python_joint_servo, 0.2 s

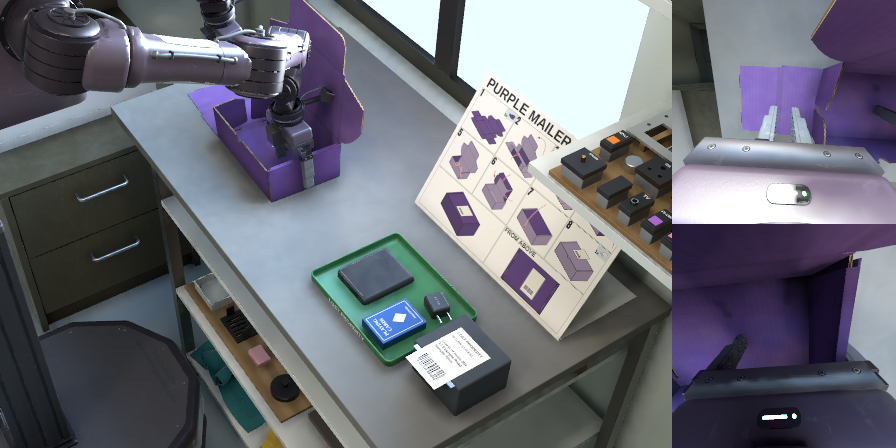R joints 71 10 -107 59 -64 -11 143, 524 -74 25, 5 -7 -100, -4 -100 7, 110. L joints 69 41 -88 86 -68 -21 127, 538 201 110, 18 -1 -98, -4 -100 1, 19. Torso joints 805. Base. Camera -205 -1352 1282, 39 60 -69, 84 -54 1
right.servo_j([1.234, 0.168, -1.869, 1.024, -1.120, -0.190, 2.494])
right.gripper.move(0.110)
left.servo_j([1.201, 0.719, -1.538, 1.493, -1.179, -0.371, 2.219])
left.gripper.move(0.019)
torso.move(0.805)
base.move(0.000, 0.000, 0.000)

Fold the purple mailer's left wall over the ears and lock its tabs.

right.servo_j([1.222, 0.154, -1.875, 0.996, -1.107, -0.189, 2.483])
left.servo_j([1.171, 0.799, -1.552, 1.418, -1.100, -0.298, 2.068])
left.gripper.move(0.003)
